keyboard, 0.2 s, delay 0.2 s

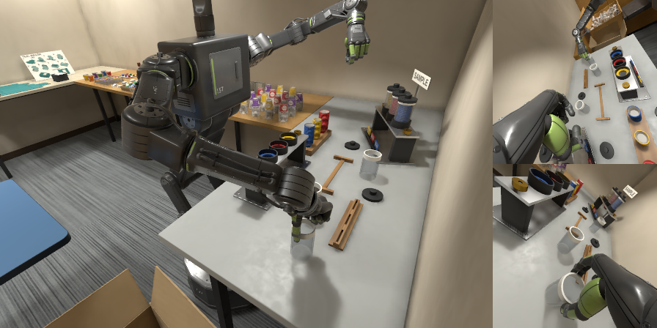R 120 479 457, -1 100 -1, 60 1 80, 58, tips 15 8 125, 24 80 125, 7 80 125, -10 40 66, -21 39 60. L 385 208 1025, 0 100 -1, 14 1 99, 9, tips 17 -30 106, 18 -64 108, 6 -43 74, -10 -40 66, -21 -39 60. Base. Camera 573, -3 53 85, 100 6 0

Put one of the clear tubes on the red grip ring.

R> x20 thumb 0 13 -1 index -1 -4 -1 middle -1 -4 -2 ring 0 1 -2 little 0 1 -3
